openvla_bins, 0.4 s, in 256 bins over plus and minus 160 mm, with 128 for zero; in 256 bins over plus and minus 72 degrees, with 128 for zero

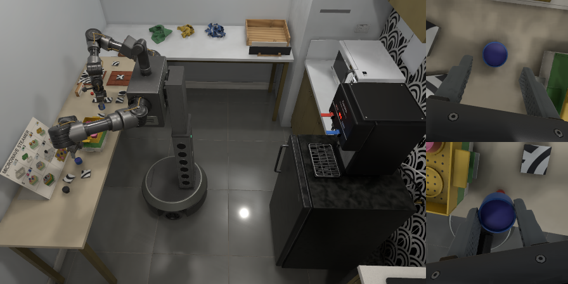R -757 -246 1996, -13 69 72, -37 -70 61, 41. L -848 66 1824, -29 60 75, 13 -75 65, 58. Base. Camera 1522, 0 -65 -76

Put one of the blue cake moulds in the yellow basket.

124 181 78 128 123 121 86 128 128 128 128 128 128 134 128 128 128
